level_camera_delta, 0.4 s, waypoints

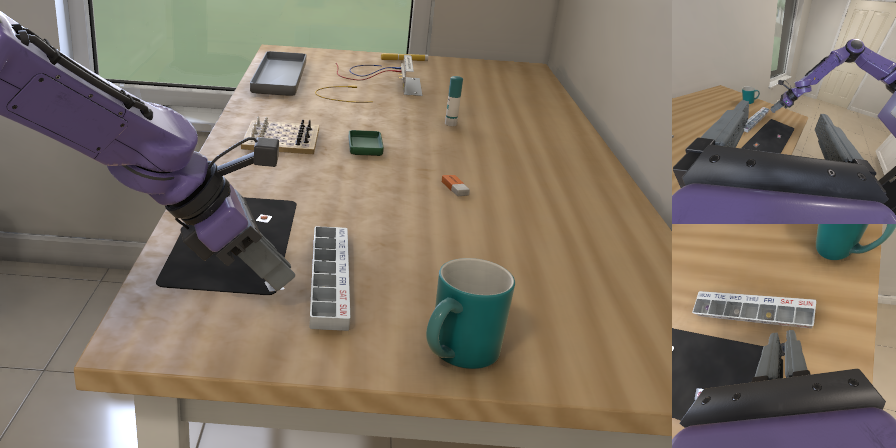R -43 447 755, 61 77 19, 29 0 -96, 10. L -216 198 1160, 34 7 -94, -94 2 -34, 94. Camera 499, 2 45 89, 100 -6 0

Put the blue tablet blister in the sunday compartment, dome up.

R557509479500531498498 L500500500
